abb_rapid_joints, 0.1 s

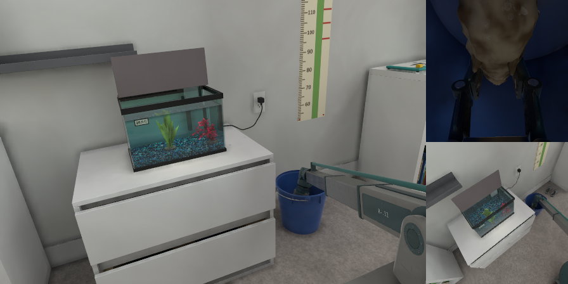R joints 22 67 292 287 17 -80 34, 918 -287 76, -8 35 -93, -88 -47 -10, 35. Torso joints 198. Camera -176 530 1061, 88 -30 -37, -35 -93 -8
MoveAbsJ [22.4,67.4,291.8,286.9,17.2,-80.4,33.6], vmax, fine, tool0;
g_MoveTo 34.8;
Set_torso [198.4];

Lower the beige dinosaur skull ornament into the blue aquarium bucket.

MoveAbsJ [22.4,67.3,291.9,287.0,17.1,-80.2,33.5], vmax, fine, tool0;
g_MoveTo 19.5;
